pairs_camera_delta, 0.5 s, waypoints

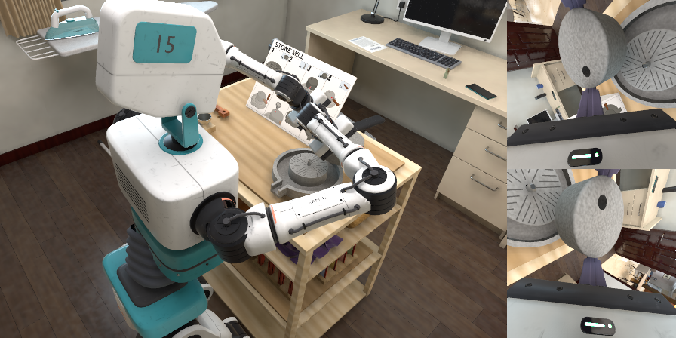R 314 -30 1216, 64 42 65, 70 -66 -26, 0. L 261 -127 1325, 63 42 66, -71 66 26, 0. Base. Camera 1780, 4 -76 -65

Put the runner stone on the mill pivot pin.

R: position x=-99 y=-12 z=+19 rotation rx=+2.2 ry=+4.4 rz=+3.7 grip=+1 | L: position x=-69 y=+8 z=-1 rotation rx=-1.8 ry=+8.6 rz=+5.7 | base forward=+0 left=+0 turn_left=+0.0
